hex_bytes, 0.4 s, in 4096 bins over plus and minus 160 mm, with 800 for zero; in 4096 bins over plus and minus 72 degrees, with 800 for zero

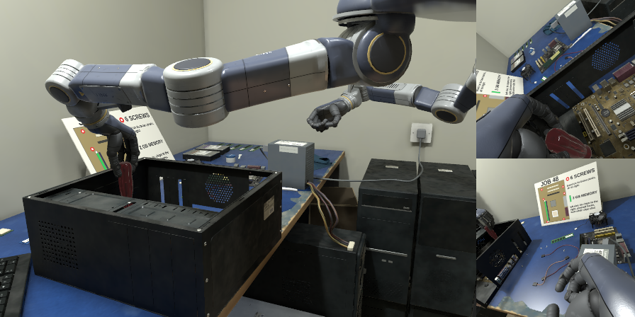R 271 197 1213, -27 56 -78, -92 9 39, 8, tips 18 30 106, 18 64 108, 7 43 74, -10 40 66, -21 40 59. L -271 226 846, -1 100 4, -37 3 -93, 23, tips 15 -28 125, 22 -67 126, 4 -64 125, -13 -59 121, -28 -61 109. Base. Camera 411, 0 24 97, 100 2 0

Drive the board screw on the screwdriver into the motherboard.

8067F9802800800800E9A80080080080080080080080080080080080080080080080380B7E0800800800EB4800800800800800800800800800800800800800800800800800800
